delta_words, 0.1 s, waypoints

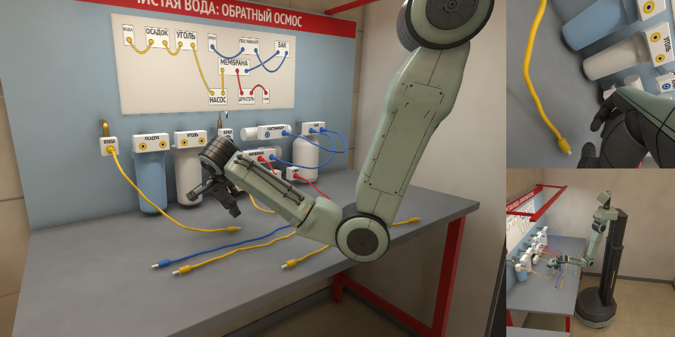R -64 331 822, 37 88 28, -45 -9 89, 11, tips 22 35 129, 23 78 131, 8 52 89, -13 49 80. Base. Camera 396, 0 24 97, 100 1 0

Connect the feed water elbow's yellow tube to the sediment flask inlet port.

R right 4 down 16 tipaway 0 open 1t500499500i500500500m500500500r500500500 B500500500
